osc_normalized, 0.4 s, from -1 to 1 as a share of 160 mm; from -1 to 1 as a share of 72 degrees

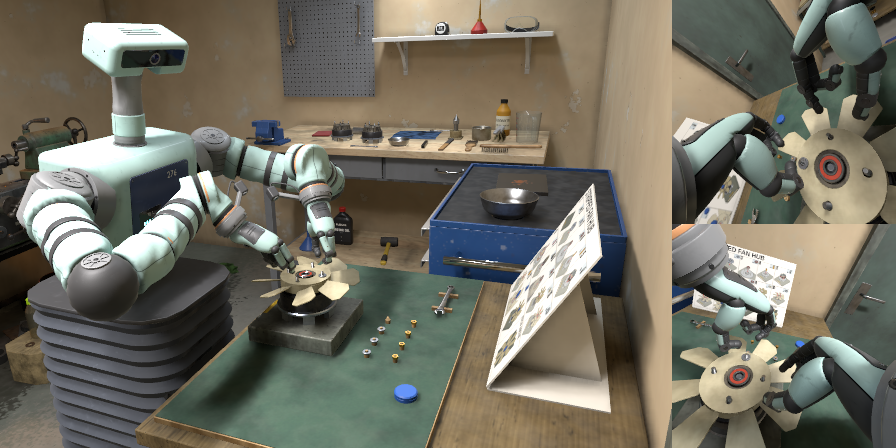R 412 -56 172, 15 47 -87, 94 -33 -1, 21, tips 13 16 104, 13 62 106, 5 36 62. L 471 0 165, 0 0 -100, -71 71 0, 14, tips 14 -21 91, 14 -58 91, 5 -37 62. Base. Camera 885 -912 583, -37 87 -32, 93 37 -4

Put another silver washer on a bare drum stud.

[0.000, 0.000, 0.000, 0.000, 0.000, 0.000, 0.41, -0.001, -0.021, 0.006, 0.001, 0.027, 0.007, 0.000, 0.000, 0.000, 0.000, 0.000, 0.013, 0.000, 0.000, 0.000, 0.64, 0.000, 0.000, 0.000, 0.000, 0.000, 0.000, 0.000, 0.000, 0.000, 0.000, 0.000, 0.000]
